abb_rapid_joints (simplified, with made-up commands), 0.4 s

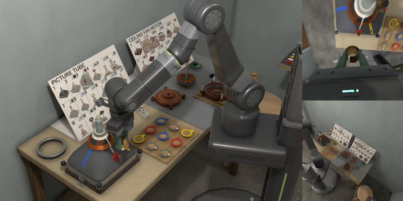R joints -42 38 84 0 59 59, 478 291 219, -1 0 -100, -29 -96 1, 34. Torso joints 493. Base. Camera 152 1361 1198, 16 -80 -58, -98 -20 0
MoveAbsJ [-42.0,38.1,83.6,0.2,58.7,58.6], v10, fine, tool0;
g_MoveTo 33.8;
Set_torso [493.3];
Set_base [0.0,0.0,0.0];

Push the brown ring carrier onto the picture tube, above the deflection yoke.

MoveAbsJ [-33.7,36.9,73.9,0.1,69.7,21.8], v300, fine, tool0;
g_MoveTo 25.2;
Set_base [0.1,0.0,0.0];
